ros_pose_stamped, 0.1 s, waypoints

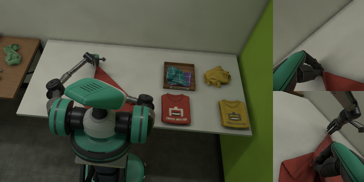R 395 153 856, 10 2 -100, 96 28 10, 0, tips 16 39 125, 22 49 125, 5 49 127, -13 47 122, -28 49 109. L 699 184 823, 1 0 -100, -100 0 -1, 0, tips 15 -47 124, 23 -56 127, 8 -57 128, -12 -47 121, -28 -49 110. Base. Camera -514 -212 2262, 57 3 -82, 9 -100 2
right_pose: {position: {x: 0.3952, y: 0.1528, z: 0.8563}, orientation: {x: 0.599, y: 0.799, z: 0.039, w: 0.031}}
right_gripper: {position: 0.0000}
right_thumb: {thumb_x: 0.0157, thumb_y: 0.0386, thumb_z: 0.1248}
right_index: {index_x: 0.0218, index_y: 0.0489, index_z: 0.1252}
right_middle: {middle_x: 0.0053, middle_y: 0.0489, middle_z: 0.1266}
right_ring: {ring_x: -0.0127, ring_y: 0.0473, ring_z: 0.1218}
right_little: {little_x: -0.0279, little_y: 0.0489, little_z: 0.1094}
left_pose: {position: {x: 0.6992, y: 0.1841, z: 0.8232}, orientation: {x: -0.708, y: 0.706, z: -0.003, w: 0.001}}
left_gripper: {position: 0.0000}
left_thumb: {thumb_x: 0.0153, thumb_y: -0.0475, thumb_z: 0.1244}
left_index: {index_x: 0.0227, index_y: -0.0561, index_z: 0.1270}
left_middle: {middle_x: 0.0079, middle_y: -0.0571, middle_z: 0.1281}
left_ring: {ring_x: -0.0122, ring_y: -0.0472, ring_z: 0.1215}
left_little: {little_x: -0.0276, little_y: -0.0486, little_z: 0.1097}
base: {forward: 0.0000, left: 0.0000, turn_left: 0.000}

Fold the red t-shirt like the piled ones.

right_pose: {position: {x: 0.4107, y: 0.1354, z: 0.8956}, orientation: {x: 0.609, y: 0.791, z: 0.047, w: 0.035}}
right_thumb: {thumb_x: 0.0208, thumb_y: 0.0795, thumb_z: 0.1015}
right_index: {index_x: 0.0178, index_y: 0.0257, index_z: 0.1131}
right_middle: {middle_x: 0.0049, middle_y: 0.0355, middle_z: 0.1189}
right_little: {little_x: -0.0278, little_y: 0.0495, little_z: 0.1094}
left_pose: {position: {x: 0.6994, y: 0.1835, z: 0.8227}, orientation: {x: -0.704, y: 0.710, z: -0.002, w: 0.001}}
left_gripper: {position: 0.0003}
left_thumb: {thumb_x: 0.0214, thumb_y: -0.0878, thumb_z: 0.1001}
left_index: {index_x: 0.0189, index_y: -0.0295, index_z: 0.1143}
left_middle: {middle_x: 0.0053, middle_y: -0.0391, middle_z: 0.1185}
left_ring: {ring_x: -0.0122, ring_y: -0.0473, ring_z: 0.1214}
base: {forward: -0.0001, left: -0.0002, turn_left: 0.000}
